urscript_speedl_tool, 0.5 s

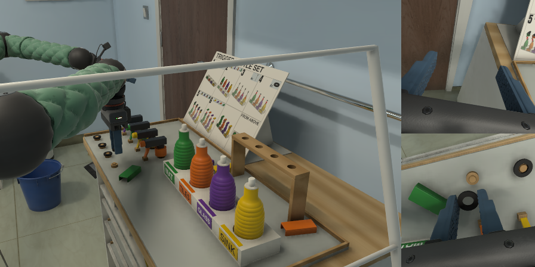R -240 427 939, 0 100 0, -46 0 89, 25. L -280 347 1449, 89 41 22, 24 0 -97, 78. Base. Camera 498, 0 38 93, 100 0 0

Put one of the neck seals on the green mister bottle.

speedl(in_tool([-0.127, -0.127, -0.138, 0.00, 0.00, 0.00]), a=5) # right
rq_move(255) # right
speedl(in_tool([0.000, 0.000, 0.001, 0.00, 0.00, 0.00]), a=5) # left
rq_move(74) # left
set_base([0.000, 0.000, 0.000])
